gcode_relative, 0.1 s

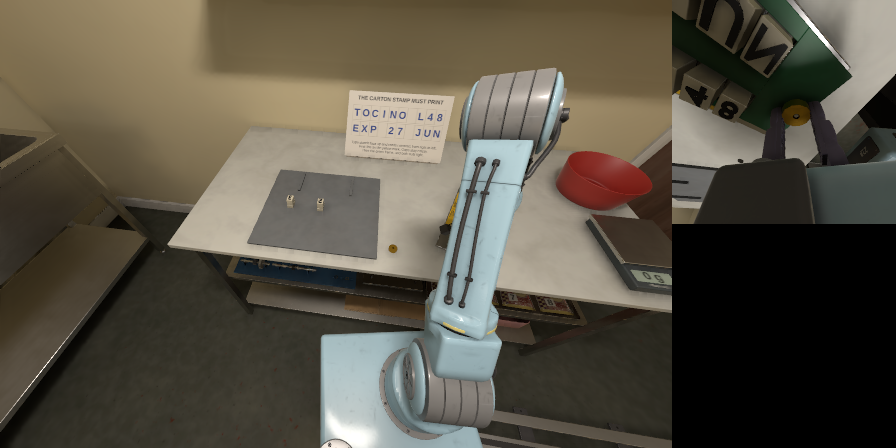R 418 -225 843, 0 0 -100, -95 -32 0, 25. Base. Camera 16 182 1449, 63 -2 -78, -4 -100 0

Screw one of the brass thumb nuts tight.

G91 G1 X0.2 Y-2.7 Z0.0 A0.0 B0.0 C-12.6 S22.5
